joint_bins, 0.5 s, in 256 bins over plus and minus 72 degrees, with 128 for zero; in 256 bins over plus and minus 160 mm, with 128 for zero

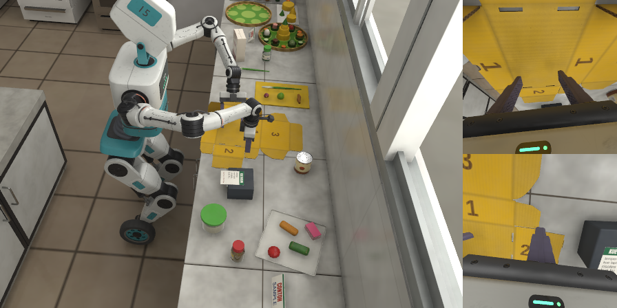R joints 107 28 -113 77 -71 79 -133, 547 -179 64, 0 0 -100, -6 -100 0, 0. L joints 102 34 -114 102 115 -40 149, 467 1 40, 5 -57 -82, 100 8 0, 84. Torso joints 272. Base. Camera 478 -1505 1434, 0 69 -73, 100 6 5

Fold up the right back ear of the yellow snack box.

121 128 126 123 125 123 124 0 123 127 126 126 125 132 127 168 128 128 128 128
